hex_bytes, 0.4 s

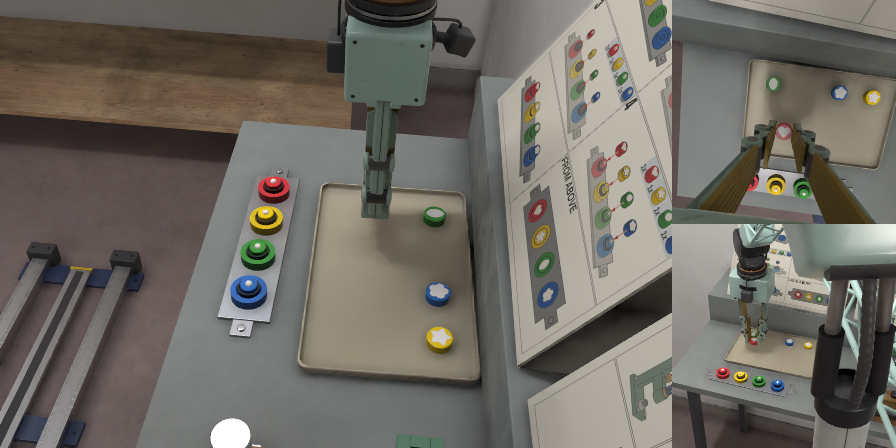R 66 561 638, 1 100 0, -8 0 -100, 28. Camera 635, 2 70 72, 100 -3 0

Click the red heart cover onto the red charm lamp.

40D64F80B819801820FF1
